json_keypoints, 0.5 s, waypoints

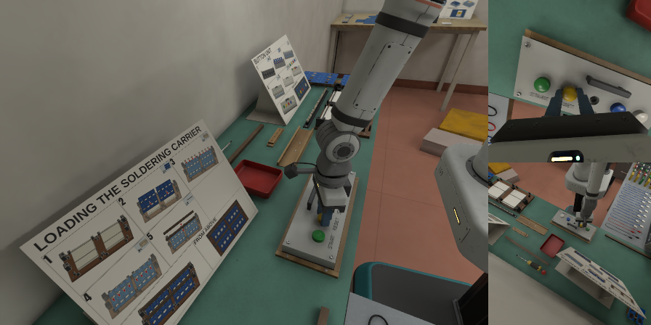R 441 148 854, 0 0 -100, 33 -95 0, 28. Base. Camera 451 613 1370, 30 -73 -61, -94 -33 -6
{"arm": {"points": [440.7, 148.0, 974.5, 433.2, 170.4, 854.4, 448.9, 124.9, 854.6]}, "base": [0.0, 0.0, 0.000]}

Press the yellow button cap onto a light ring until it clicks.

{"arm": {"points": [441.3, 147.8, 966.2, 435.6, 165.4, 846.1, 448.0, 129.5, 846.2]}, "base": [-0.3, 0.0, 0.000]}
